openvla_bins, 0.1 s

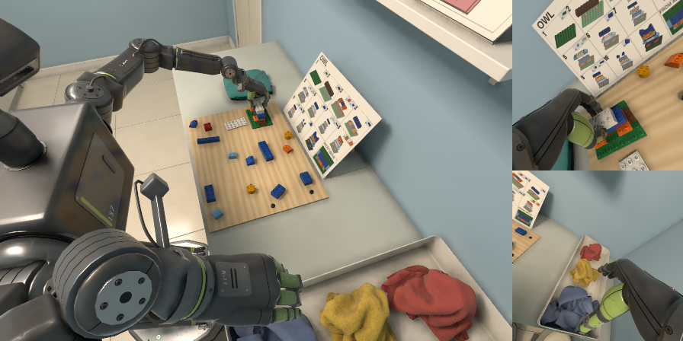R -10 174 377, 3 60 80, 99 -15 7, 96, tips 15 -12 123, 21 106 124, 4 106 125, -13 107 122, -28 104 102. L 11 -285 1134, 4 61 79, -96 24 -13, 26, tips 15 -27 124, 23 -68 125, 6 -68 124, -10 -43 56, -22 -42 51. Base. Camera 820, -3 -60 -80

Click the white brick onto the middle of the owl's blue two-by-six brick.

128 128 128 128 128 128 255 128 128 128 128 128 128 128 128 128 128 128 128 128 128 128 128 128 128 128 128 128 31 125 146 136 129 119 131 129 120 132 128 128 128 128 128 128 128 128 128
